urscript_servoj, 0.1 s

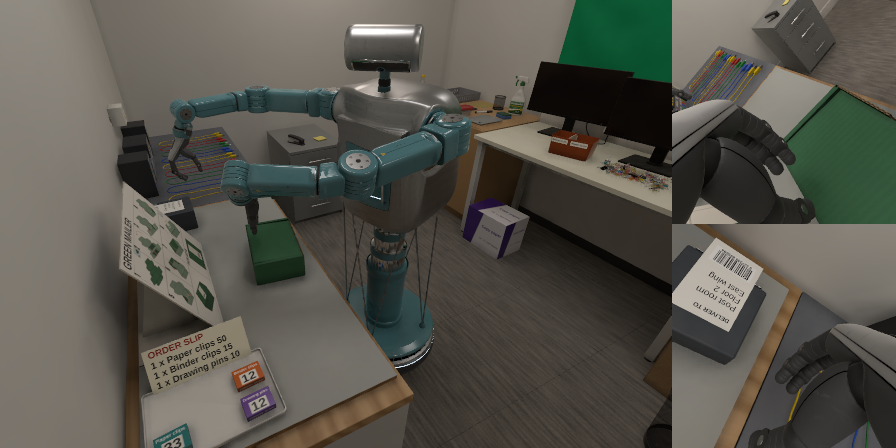R joints 96 67 -88 65 83 -79 28, 516 -538 955, -36 20 -91, 80 -45 -41, 50, tips 15 14 125, 21 80 126, 4 79 125. L joints 89 -5 -75 39 108 -84 -77, 527 -68 950, 0 0 -100, 48 88 -1, 36, tips 15 -21 124, 21 -72 125, 4 -73 125. Torso joints 282. Base. Camera 910 736 1493, -55 -64 -54, -75 66 -1
servoj([1.6837, 1.1662, -1.5357, 1.1396, 1.4474, -1.3716, 0.4929]) # right
rq_move(122) # right
set_thumb([0.015, 0.014, 0.125]) # right
set_index([0.021, 0.080, 0.126]) # right
set_middle([0.004, 0.079, 0.125]) # right
servoj([1.5563, -0.0899, -1.3042, 0.6835, 1.8848, -1.4639, -1.3444]) # left
rq_move(158) # left
set_thumb([0.015, -0.021, 0.124]) # left
set_index([0.021, -0.072, 0.125]) # left
set_middle([0.004, -0.073, 0.125]) # left
set_torso([0.282])
set_base([0.000, 0.000, 0.0000])

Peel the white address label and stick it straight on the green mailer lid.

servoj([1.6837, 1.1690, -1.5357, 1.1469, 1.4457, -1.3704, 0.4977]) # right
rq_move(123) # right
servoj([1.5565, -0.0895, -1.3046, 0.6842, 1.8849, -1.4651, -1.3436]) # left
rq_move(160) # left
set_thumb([0.015, -0.021, 0.125]) # left
set_base([0.004, -0.035, 0.1079])
